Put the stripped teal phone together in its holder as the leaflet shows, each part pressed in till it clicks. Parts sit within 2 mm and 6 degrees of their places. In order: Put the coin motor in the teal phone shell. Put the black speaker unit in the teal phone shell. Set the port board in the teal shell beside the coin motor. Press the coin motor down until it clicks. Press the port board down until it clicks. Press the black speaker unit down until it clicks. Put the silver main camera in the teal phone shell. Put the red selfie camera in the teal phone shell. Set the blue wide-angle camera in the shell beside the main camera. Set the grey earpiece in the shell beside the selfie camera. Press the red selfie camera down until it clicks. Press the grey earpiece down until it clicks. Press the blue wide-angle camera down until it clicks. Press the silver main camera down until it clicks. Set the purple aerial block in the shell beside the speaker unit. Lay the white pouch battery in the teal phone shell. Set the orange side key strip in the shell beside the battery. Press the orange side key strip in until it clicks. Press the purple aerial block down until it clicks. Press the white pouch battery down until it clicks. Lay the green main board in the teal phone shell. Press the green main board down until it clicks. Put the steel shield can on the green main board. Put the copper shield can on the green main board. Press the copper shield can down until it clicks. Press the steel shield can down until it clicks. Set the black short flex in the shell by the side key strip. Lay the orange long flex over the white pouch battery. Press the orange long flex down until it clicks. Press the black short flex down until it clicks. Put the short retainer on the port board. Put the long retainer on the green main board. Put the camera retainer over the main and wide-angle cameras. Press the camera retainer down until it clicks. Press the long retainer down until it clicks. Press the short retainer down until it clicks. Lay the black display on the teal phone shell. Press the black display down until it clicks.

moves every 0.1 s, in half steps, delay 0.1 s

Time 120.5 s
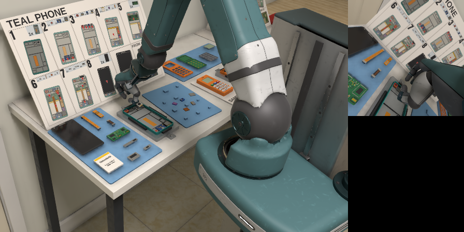C536 R470664492509599509429500571006t518532607i518562608m506544574e514535435

Rt541530495i501552507m498527545
Rt542546482i505566495m497578545
Rt523553470i509558481m499599516
Rt498547470i509531481m500583483
Rt486530480m501541476
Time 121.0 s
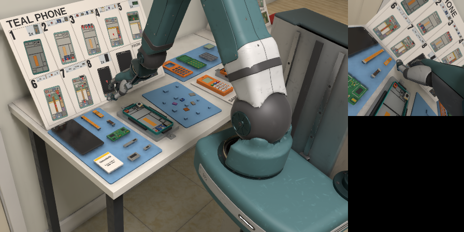C536 R470664493509599509429500571034t569583588i523636605m503628621e514535435

Rt488512493i503502498m501513489
Rt494499504i502494506m500479514
Rt495489512i502481516m500420518
Rt488482516i502475518m501392480
Rt480480514m501418443
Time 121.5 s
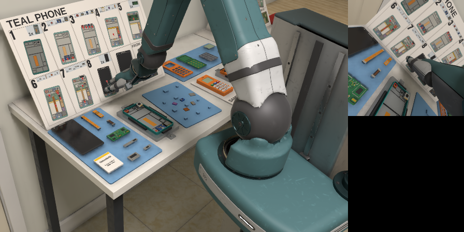C536 R470664493509599509429500571002t552597583i528630610m504599626e514535435

Rt483485508
Rt489495501i500493504
Rt497497501i500494503m500500492
Rt500497502
R500492500t500497502
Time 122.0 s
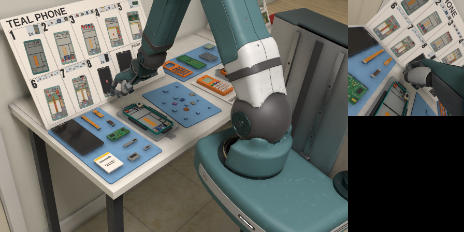C536 R470664493509599509429500571000t533581593i529611621m505540565e514535435

R500478500t500498501
R500476500
R500484500
hold
hold
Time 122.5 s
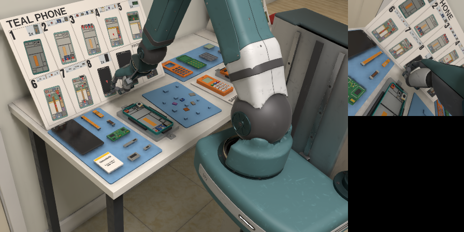C536 R470661492509599509429500571000t533578595i529610621m505540564e516533433

hold
B498500500
B492500499
B482500497
B471500496
B462500494
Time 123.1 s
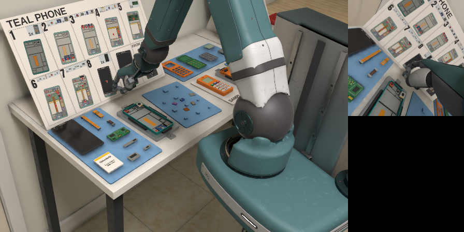C536 R473661494509599509429500571000t533578595i529610621m505540564e519533435

B453500493
B445500492
B438501491
B434501490
B430501491
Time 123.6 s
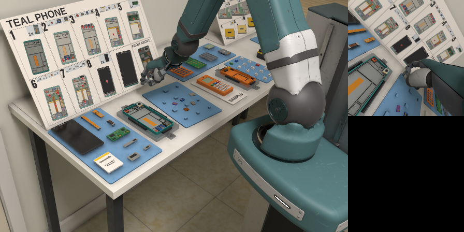C536 R497661510509599508431500573000t533578595i529610621m505540564e541533449

B428500492
B427501490
B427501489
B430501490
B433501492
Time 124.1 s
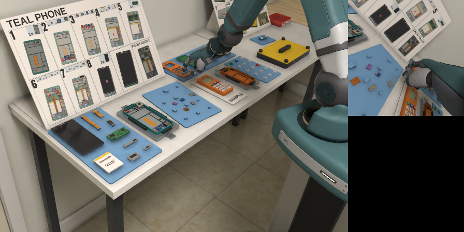C536 R532661531509599508434500575000t533578595i529610621m505540564e573533468

B437501492
B444500493
B451500495
B460500494
B469500495
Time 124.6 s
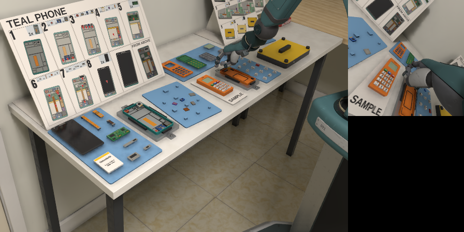C536 R562660548509599508436500577000t533578595i529610621m505540564e601533484

B478500497
B489500498
hold
hold
hold
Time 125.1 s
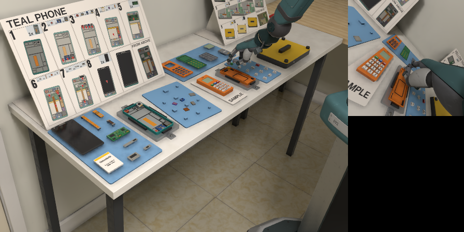C536 R571660553510599508437500577000t533578595i529610621m505540564e611533489

hold
R489502488502498501500
R472504474502494504500
R453506456502492507500
R439508445501490508500
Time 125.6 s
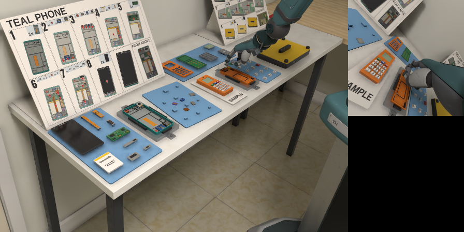C536 R569661551508599509435499576000t533578595i529610621m505540564e609533488

R428510433502486510500
R422512428501484511500
R419512426501484511500
R414512425500484513500
R416512423500484513500
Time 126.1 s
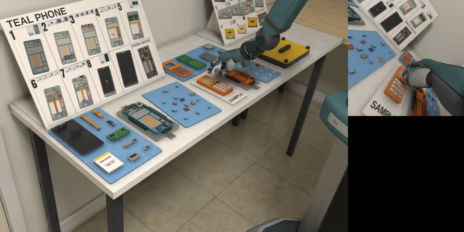C536 R551663535499599511427492568000t533578595i529610621m505540564e601534484

R419514426500484513500
R428522433498486512500
R441532446498490509500
R465538466498494506500
R486538486
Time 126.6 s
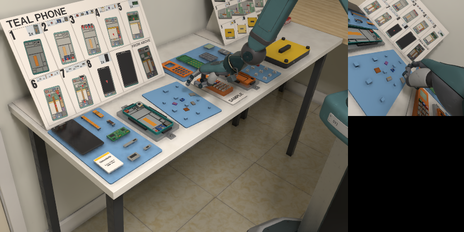C536 R532668519489599510420485559000t533578595i529610621m505540564e590539480

R497524495
hold
hold
hold
R493504486500496500500
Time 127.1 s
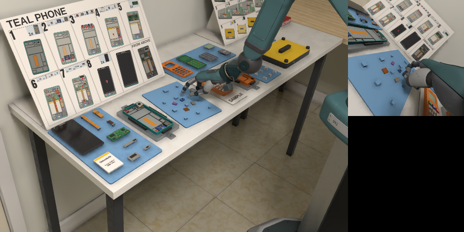C536 R530673517487599509420484558000t533578595i529610621m505540564e586543482

R485510475500492500500
R484514472500492500500
R487516479500494500500
R492518488
R497518495
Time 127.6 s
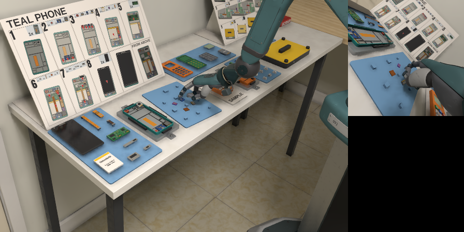C536 R528676512487599509417484554000t533578595i529610621m505540564e583545480

R500514497
R501508498
R500504500
hold
R503500503
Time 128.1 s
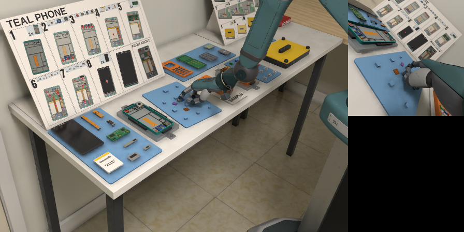C536 R527679512487599508417484554000t533578595i529610621m505540564e581547481

R505500504500502500500
R505500507
R505500507500502500500
hold
R503498503
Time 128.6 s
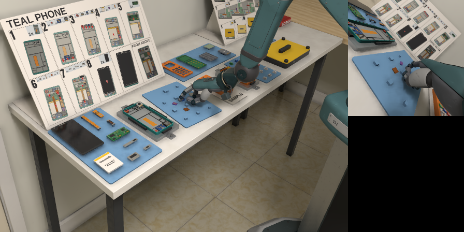C536 R528679513487599509418484555000t533578595i529610621m505540564e581547482

R502496501
R502490501
R499482504
R497474510500502500500
R493470521
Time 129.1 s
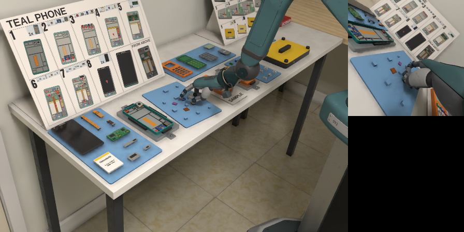C536 R528677513487599509418484555000t533578595i529610621m505540564e582545481

R491468526500504500500
R495480519
hold
hold
hold
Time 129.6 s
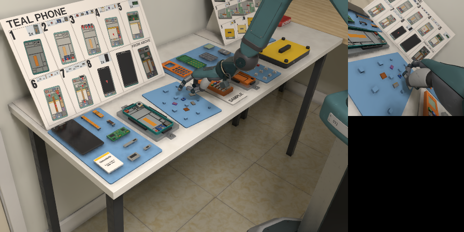C536 R527672517487599509419484557000t533578595i529610621m505540564e586542481

R500492500
R500484500
R500478500
R500476500
R500484500
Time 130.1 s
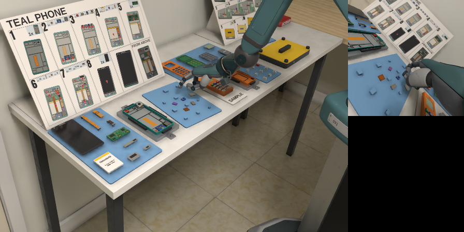C536 R527668518487599509419484557000t533578595i529610621m505540564e587540480

hold
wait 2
Rt499498502i499500500
Rt498484516i495499501m500501501
Rt494457529i491497502m501502505
Rt489431528i489496502m501502507
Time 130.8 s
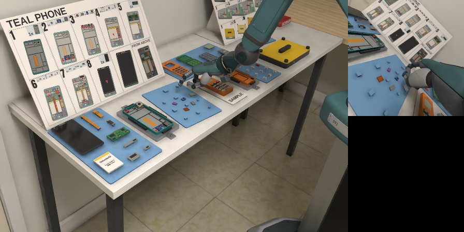C536 R527667518487599509419484557000t532575599i528610621m505540564e589539479

Rt487432515i492496502m501501506
Rt487448501i495498501m500502505
Rm500502504
Rt496486497
hold
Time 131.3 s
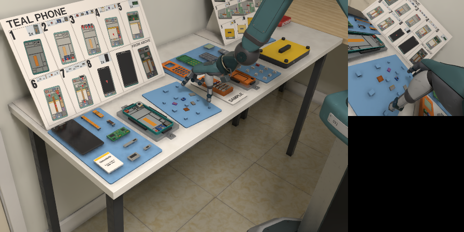C536 R527667518487599509419484557066t517493624i516606624m506543573e588539479

hold
R500486500
R500472500
R500476500
hold
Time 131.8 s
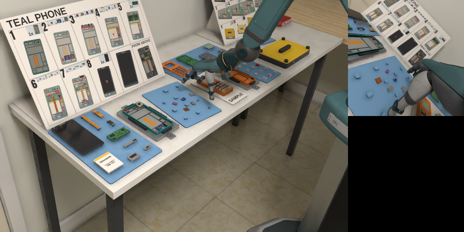C536 R527664518487599509419484557072t515487623i516606624m506544574e590537478

hold
hold
hold
B506500502
B517500506
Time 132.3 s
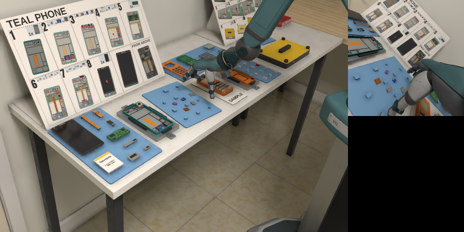C536 R527663518487599509419484557072t515487623i516606624m506544574e591536477

B530500512
R497502497 B541501516
B551501520
B559501522
R498500499 B566501524
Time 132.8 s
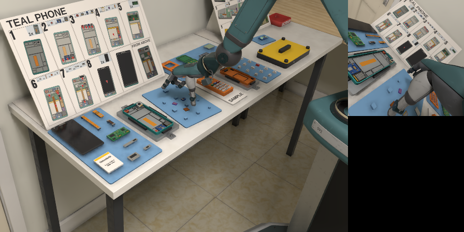C536 R507663502487599508417484553072t515487623i516606624m506544574e576536467

B569502527
B569502527
B568502525
B564501523
B558501521
